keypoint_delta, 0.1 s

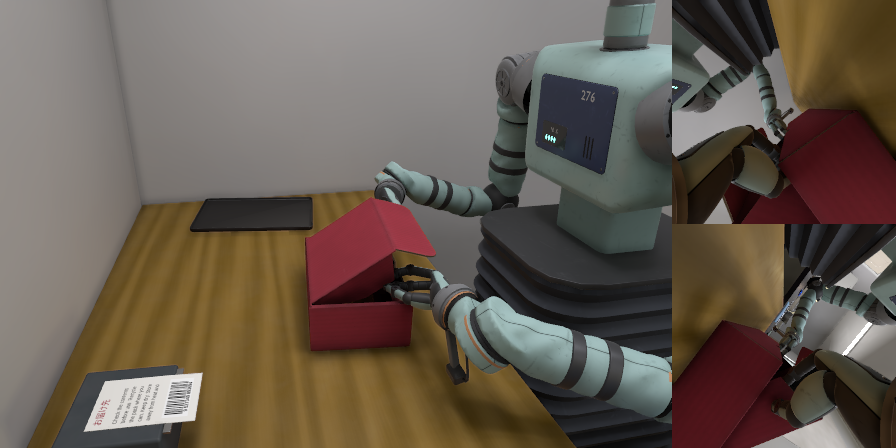R 60 379 842, -77 16 -62, 61 -11 -79, 2, tips 8 30 103, 17 43 105, 3 46 102. L 86 388 644, -87 17 47, -46 11 -88, 0, tips 16 -36 102, 18 -41 105, 4 -46 104. Base. Camera 481, 0 40 91, 100 0 0

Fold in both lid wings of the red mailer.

R499497501500501500506500494t500500500i501500500m500501500 L501495482499499499499499499t501502500i500498500m499500499 B500500500
